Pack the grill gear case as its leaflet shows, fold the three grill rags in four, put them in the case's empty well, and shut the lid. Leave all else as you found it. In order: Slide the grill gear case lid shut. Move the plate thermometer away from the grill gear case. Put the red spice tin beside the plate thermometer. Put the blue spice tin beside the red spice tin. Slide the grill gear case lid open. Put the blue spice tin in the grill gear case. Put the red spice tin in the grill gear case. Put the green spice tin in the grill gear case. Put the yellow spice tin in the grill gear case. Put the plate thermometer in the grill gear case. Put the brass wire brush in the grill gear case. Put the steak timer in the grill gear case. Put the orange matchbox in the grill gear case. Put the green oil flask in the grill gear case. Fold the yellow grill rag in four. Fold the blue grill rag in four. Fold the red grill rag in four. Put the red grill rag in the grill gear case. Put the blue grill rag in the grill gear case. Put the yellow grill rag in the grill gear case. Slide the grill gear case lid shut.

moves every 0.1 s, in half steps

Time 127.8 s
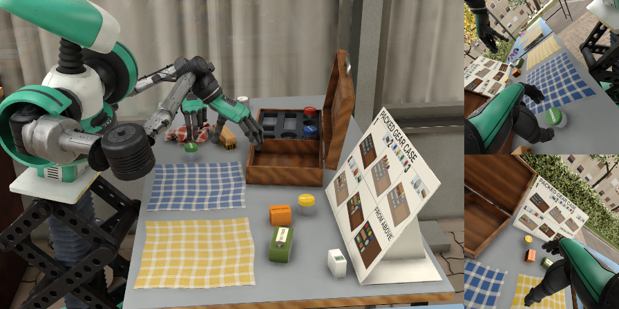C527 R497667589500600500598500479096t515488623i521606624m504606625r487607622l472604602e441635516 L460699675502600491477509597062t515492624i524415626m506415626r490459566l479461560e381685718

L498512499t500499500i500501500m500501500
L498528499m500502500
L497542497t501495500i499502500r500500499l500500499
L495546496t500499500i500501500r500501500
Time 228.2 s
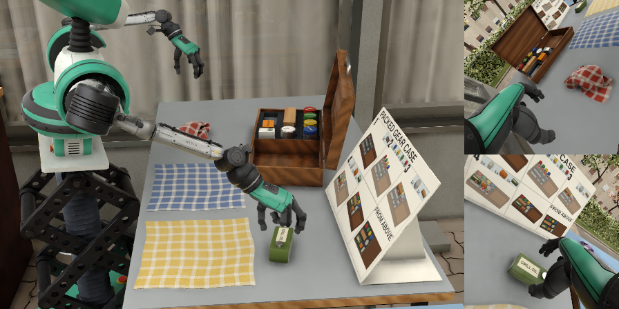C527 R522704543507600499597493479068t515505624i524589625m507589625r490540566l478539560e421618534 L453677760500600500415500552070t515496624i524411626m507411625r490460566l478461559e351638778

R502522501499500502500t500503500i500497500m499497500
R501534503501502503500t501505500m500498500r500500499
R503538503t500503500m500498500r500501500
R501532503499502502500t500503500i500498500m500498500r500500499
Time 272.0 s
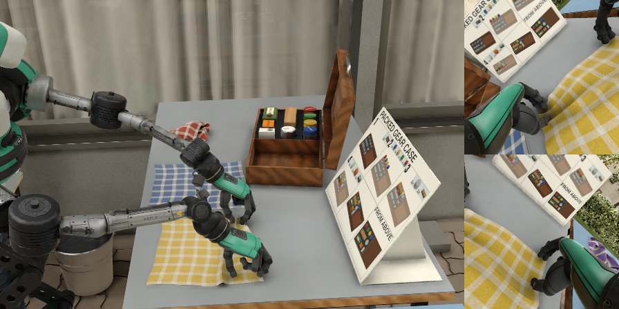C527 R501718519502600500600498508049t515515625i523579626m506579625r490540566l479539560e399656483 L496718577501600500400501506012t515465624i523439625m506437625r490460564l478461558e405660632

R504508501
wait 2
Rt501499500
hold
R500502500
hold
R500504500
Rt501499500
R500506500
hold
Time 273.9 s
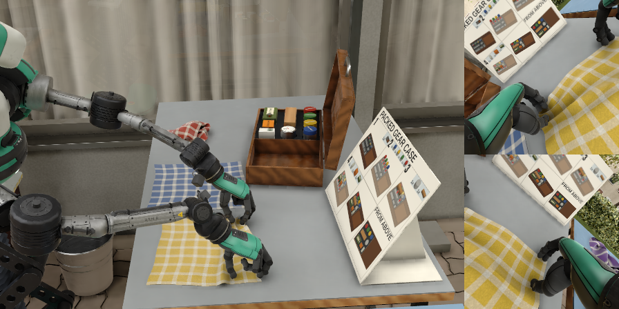C527 R501719519502600500600499508041t514517624i523574626m506574626r490540566l479539560e399657484 L496718577501600500400501506012t515465624i523439625m506437625r490460564l478461558e405660632

Rt501511500i500495500m500495500
Rt501499500
Rt501504499i500497499m500497499r500500499l500501499
Rt501506499i500494499m500495499r500500497l501500497
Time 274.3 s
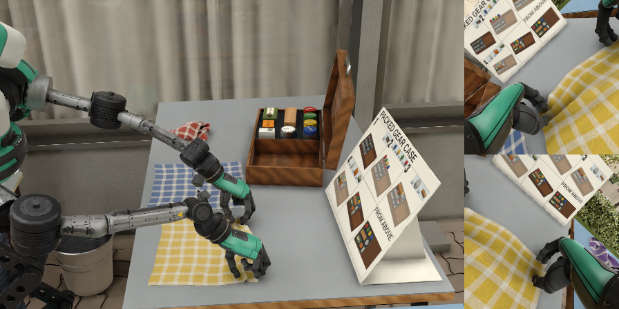C527 R501719519502600500600498508029t515524624i523568625m506568625r490540566l478539560e399657484 L496718577501600499400501506012t515465624i523439625m506437625r490460564l478461558e405660632

hold
Rm500497499r500500497l501500497
Rt500504499i500498500m500497499r500500497l501500497
Ri500498500r500500497
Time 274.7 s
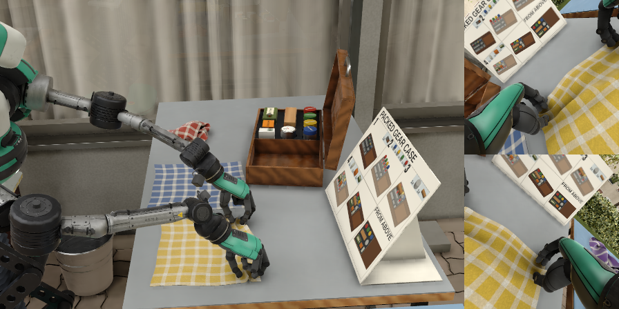C527 R501719519502600500600498508018t515529623i523562625m506563624r490540562l479539556e399657484 L496718577501600500400501506012t515465624i523439625m506437625r490460564l478461558e405660632

Rt500503499m500498500r500500497l500500498
Rt500502500i500498500m500498500l500501498
Rr500501498
Rl500501499 Lt500499500i500501500m500501500
Rt500502500i500498500m500498500l500501499 Lt500495499i500502500m500503499r500500498l501499498
Rt500503500r499501499 Li500503500r500500497
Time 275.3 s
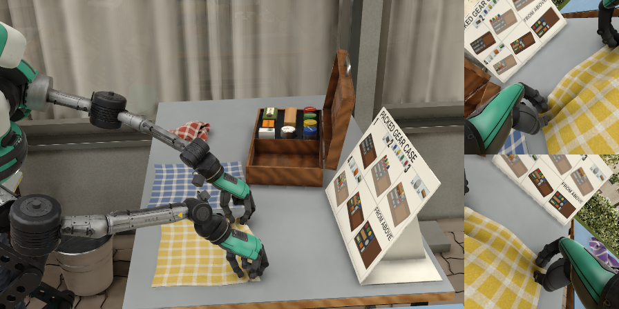C527 R501719519502600500600498508013t515532623i523560625m506559624r491540559l479540553e399657484 L496718577501600500400501506011t515464623i523439625m506438625r490460564l478461558e405660632

Ri500498500 Ll501499497
R501502498t500503500i500498500m500498500r499501499 Lt500497500m500501500r500500497
Ri500498500r500502499 Lt500498500m500501500r500500497l500500498
Rt500502499i500498499m500498500 Li500501500l500500498
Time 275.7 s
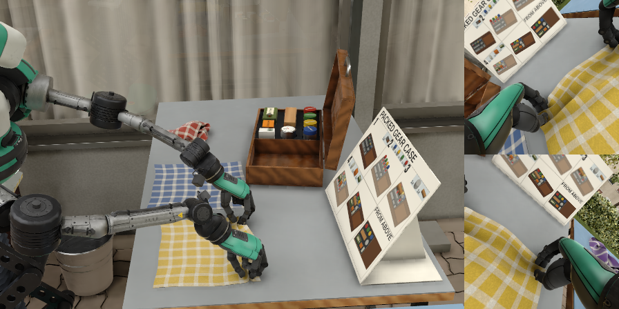C527 R501719519502600500600498508007t516535623i524557625m506557624r490542557l479541552e399657484 L496718577501600499400501506004t515460623i523442625m506441624r490460560l479460554e405660632

Rt500503499i500497499m500498500 Lt500498500i500502500m500502500r500499498l500500498
Ll500499498
Lm500502500r500499499
Rt500501500 Lt500497499i500502499m500502500r500499499
Rt500501500m500499500 Li500503499
Lm500502500
hold
Rt500505499i499497500m500498499 Lt501494498i499504499m500502499
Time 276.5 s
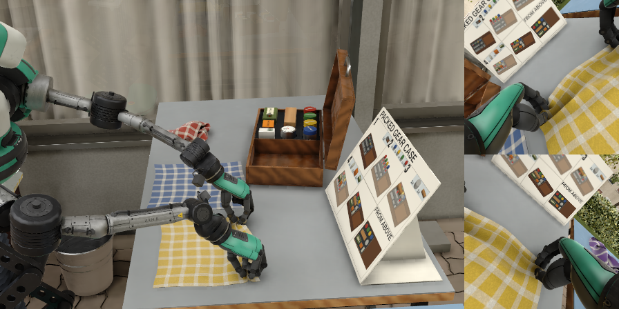C527 R501720519502600500600498508003t516537623i524555624m506555624r490543557l479541552e399657484 L496718577501600499400501506000t515458623i524443625m506444624r490458558l478459552e405660632

Rt501510497i499495499m499495498 Lt501489496i498506498m500505498r499499499
Rt501510497i499494499r500500499l500501499 Ll500499499
Rt501509497i499494498m499495498 Li499506498r500499498
Rt501510497m500495498 Lt502489496
Ll500500499
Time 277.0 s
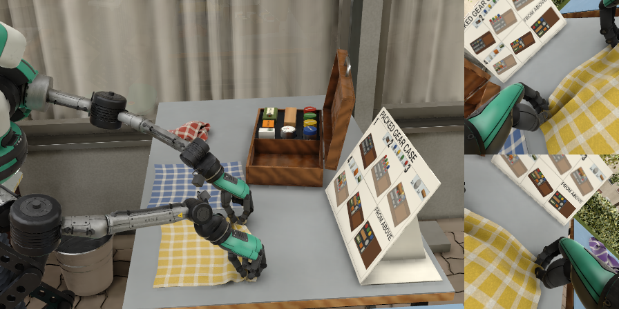C527 R501719519502600500600498508000t516539623i523553624m506554624r490543557l478542551e399657484 L496718577501600500400501506000t515457623i524444625m506445624r490457556l478458551e405660632

Rr500501499 Li499506498
Ri499494498m500494498
hold
Rt501511496
Rm499494497
R499498502i498494498 L500496500
R496486500501498498500 L497486501501500498500
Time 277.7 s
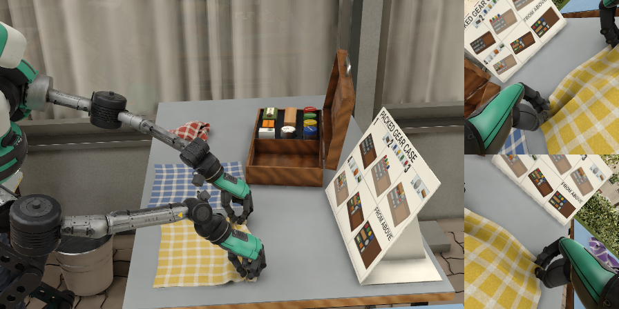C527 R501719519502600500600498508000t516539623i523553625m506553624r490543556l478542551e399657484 L496717577501600500400501506000t515457623i524445624m506445624r490457556l478458551e405660632

R494474500501496498500m500494497 L496474500500502496500
R492464499501494496500 L494466500500502496500
R489462500501494496500i499494498 L492462499500502496500
R487462500502496494500 L489464500500502494500m500505498
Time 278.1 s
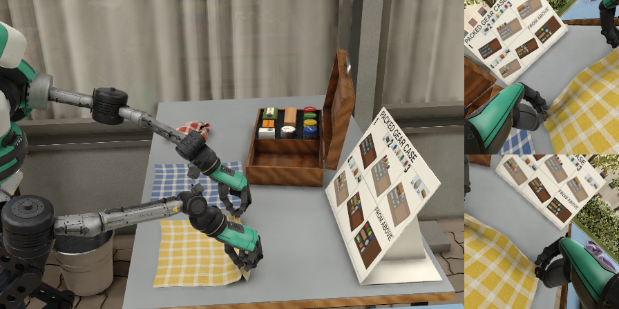C527 R499713519504600501599495512000t516539623i523553625m506552624r490543556l478542551e397655480 L495711577504600499400504507000t515457623i524445624m506445624r490457556l478458551e406658637

R482462498502496494500 L483464500500502494500t501489496
R474462497501496492500 L476464502499502491500
R465462496502494490500 L468460501498502489500
R458462497502494488500 L463462501500502489500i499506498
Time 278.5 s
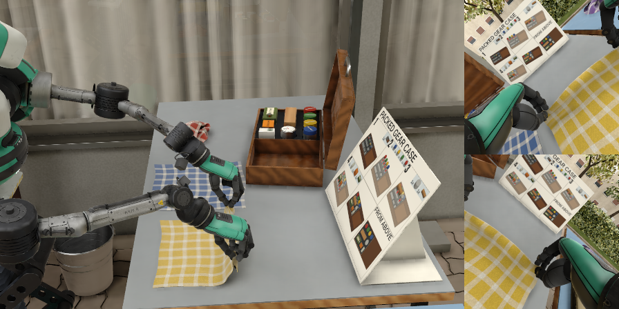C527 R494705518511599502598489515000t516539623i523552625m506552624r490543556l478542551e391653474 L490703577512599498401512508000t515457623i524445625m507445624r490457556l478458551e405657645

R456462497502496488500 L461462501500502489500m499505498e495490543
R459464496502496488500 L461464501500502489500e494488540
R461466496502496490500t501511496 L461466501498502489500
R461464496502496490500 L463464501498502489500
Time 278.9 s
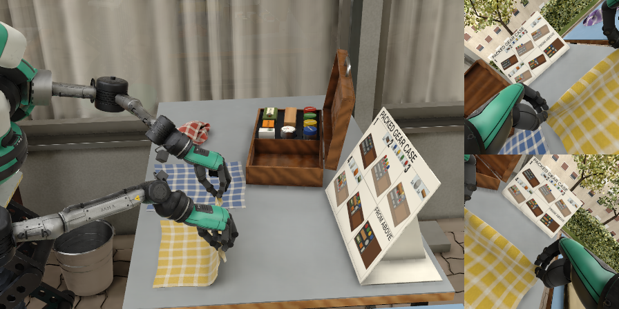C527 R486697518520598504596480518000t516540623i523552625m506552624r490543556l478542551e383650466 L482696577520598497403520509000t515457623i524445625m506445624r490457556l478458551e404656654

R461468496503496491500 L465468502500502489500
R467472496503496491500i499494497m499495498 L472472500499502491500
R477482498 L478480501500502494500
R489492500501498498500
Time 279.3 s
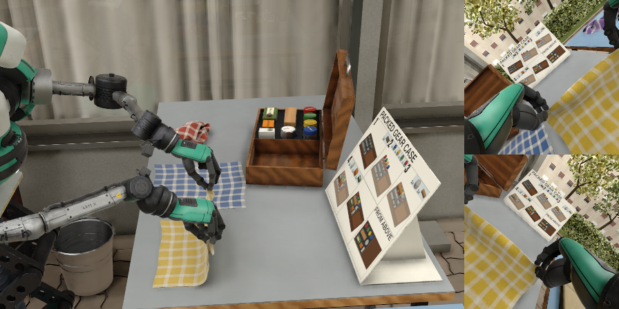C527 R480692517525597505595475519000t516540623i524552625m505551624r490543556l478542551e376648461 L477690577526596497404526511000t515457623i524445625m506445624r490457556l478458551e403655658

R497498501m500495498
R500500500500500500500
Li498506498
R500498500
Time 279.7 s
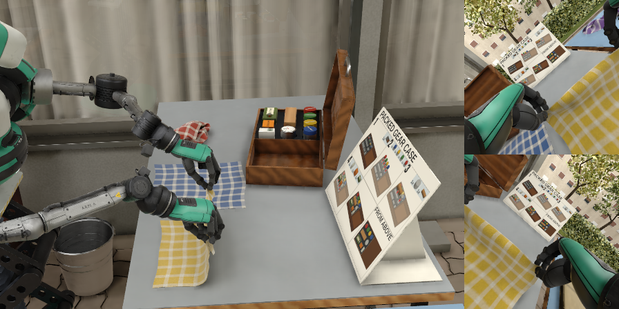C527 R480692517525597506595474519000t516540623i524552624m506551624r490543556l478542551e375648461 L477691577526597497404526511000t515457623i523445625m506446624r490457556l478458551e403655659

hold
Lt502488496
R501498498
hold
Lm500505497
Li499507497m500506497
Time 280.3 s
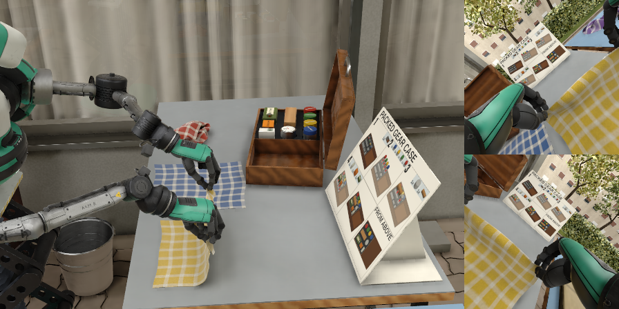C527 R480692517525597506595474519000t516540622i524552624m506551624r490543556l478542551e375648461 L477691577526597497404526511000t515457623i523445625m506445624r490457556l478458551e403655659

hold
hold
Lt501488495i498507498
hold
hold
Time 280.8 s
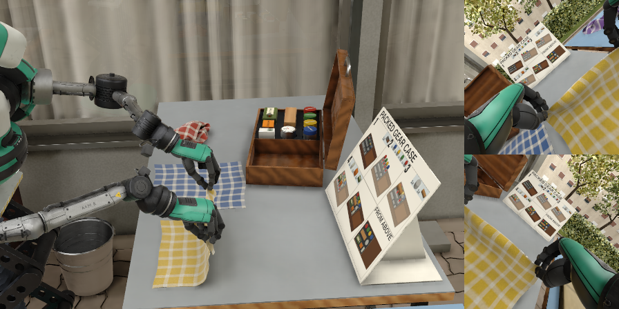C527 R480692517525597506595474519000t516540622i524552624m506551624r490543556l478542551e375648461 L477691577526597497404526511000t515457623i523445625m506445624r490457556l478458551e403655659

hold
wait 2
R489506502501498496500 L487506500500500496500
R476514502502498490500 L477514500499502491500
R464522500502498488500 L466522500498502489500
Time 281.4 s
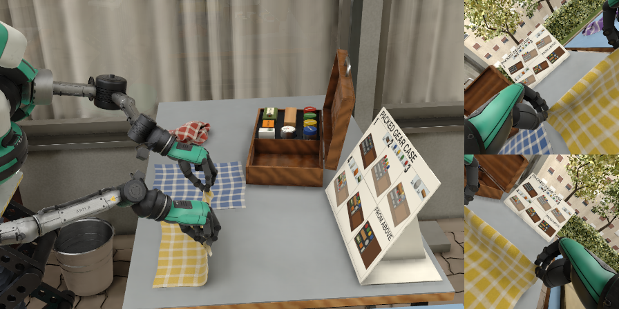C527 R477694517529595506593470520000t516540622i524552624m506551624r490543556l478542551e373648460 L474692577530595496405530511000t515457623i523445625m506445624r490457556l478458551e402656660

R458526497503496486500 L460526498499502487500i499507497
R456530499503496486500 L458530499499502487500e485520522
R458532499503496486500 L460530498497504484500e486520520
R461532501503496486500 L464530500497504486500e485522518
